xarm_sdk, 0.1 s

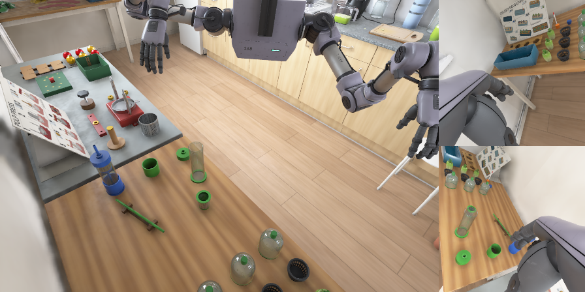R 372 -359 358, 0 0 -100, 100 0 0, 96, tips 15 -12 123, 26 105 124, 5 106 125, -16 106 122, -40 102 103. L 592 424 295, 0 0 -100, -100 0 0, 96, tips 15 12 123, 26 -105 124, 5 -106 125, -16 -106 122, -40 -102 103. Base. Camera 1171 -25 762, -70 -11 -70, -16 99 0
right.set_servo_cartesian([372.0, -358.6, 357.8, 179.9, -0.1, 90.0])
right.set_gripper_position(850)
right.move_thumb(15.0, -12.0, 123.1)
right.move_index(25.9, 105.4, 124.4)
right.move_middle(5.0, 106.3, 125.3)
right.move_ring(-16.1, 106.2, 121.7)
right.move_little(-39.7, 102.0, 103.2)
left.set_servo_cartesian([591.9, 424.0, 295.2, 179.8, 0.0, -90.0])
left.set_gripper_position(850)
left.move_thumb(15.0, 12.0, 123.1)
left.move_index(25.9, -105.4, 124.4)
left.move_middle(5.0, -106.2, 125.3)
left.move_ring(-16.1, -106.3, 121.7)
left.move_little(-39.7, -102.0, 103.2)
base.move(0.0, 0.0, 0.0)

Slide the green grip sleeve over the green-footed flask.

right.set_servo_cartesian([372.4, -358.4, 357.6, 180.0, 0.0, 90.0])
left.set_servo_cartesian([592.5, 424.7, 295.9, 180.0, 0.0, -90.0])
base.move(11.1, 54.6, -5.3)
